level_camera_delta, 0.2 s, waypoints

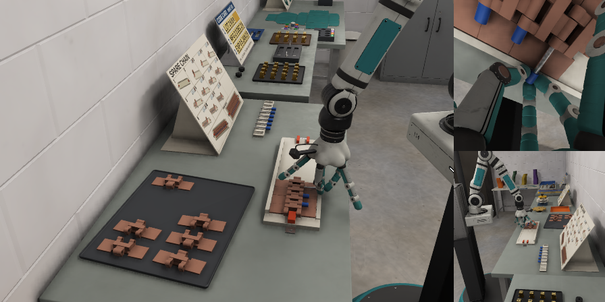R 243 672 972, -5 100 1, 58 2 82, 9, tips 0 -12 147, 105 -34 136, 8 11 148, -7 10 147, -109 -36 133. Base. Camera 703, -1 50 87, 100 2 0

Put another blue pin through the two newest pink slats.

R490500502500500498491t500503499i504499497m498497498r502498499l500501500 B500500500
